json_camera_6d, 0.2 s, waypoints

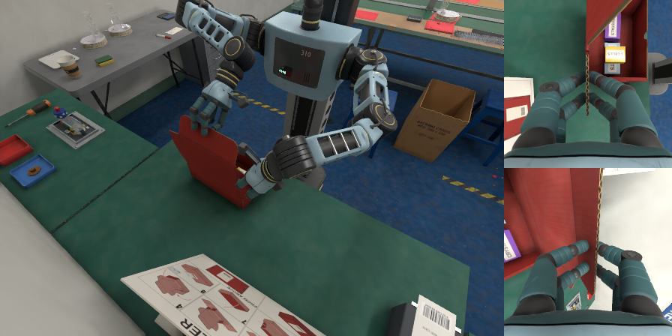R -137 -103 630, -47 88 10, -37 -10 -92, 0, tips 19 -6 127, 19 8 128, -19 8 128, -19 -5 126. L -12 44 632, -42 29 86, 58 -64 50, 0, tips 19 5 130, 19 -7 131, -19 -6 131, -19 6 130. Base. Camera 1489, -1 -63 -78
{"right": {"position": [-0.137, -0.103, 0.630], "rotation": [0.798, 0.473, -0.373, -0.373, -0.097, -0.923], "gripper": 0.000, "thumb": [0.019, -0.006, 0.127], "index": [0.019, 0.008, 0.128], "middle": [-0.019, 0.008, 0.128], "ring": [-0.019, -0.005, 0.126]}, "left": {"position": [-0.012, 0.044, 0.632], "rotation": [-0.695, -0.712, -0.101, 0.583, -0.640, 0.501], "gripper": 0.000, "thumb": [0.019, 0.005, 0.130], "index": [0.019, -0.007, 0.131], "middle": [-0.019, -0.006, 0.131], "ring": [-0.019, 0.006, 0.130]}, "base": [0.000, 0.000, 0.000]}

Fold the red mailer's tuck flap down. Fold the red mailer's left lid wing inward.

{"right": {"position": [-0.129, -0.104, 0.647], "rotation": [0.803, 0.462, -0.377, -0.236, -0.336, -0.912], "gripper": 0.000, "thumb": [0.019, 0.014, 0.115], "index": [0.019, -0.026, 0.100], "middle": [-0.019, -0.027, 0.099], "ring": [-0.019, 0.024, 0.104]}, "left": {"position": [-0.012, 0.044, 0.632], "rotation": [-0.693, -0.714, -0.103, 0.583, -0.638, 0.502], "gripper": 0.000, "thumb": [0.019, -0.023, 0.110], "index": [0.019, 0.035, 0.094], "middle": [-0.019, 0.034, 0.095], "ring": [-0.019, -0.033, 0.096]}, "base": [0.000, 0.000, 0.000]}
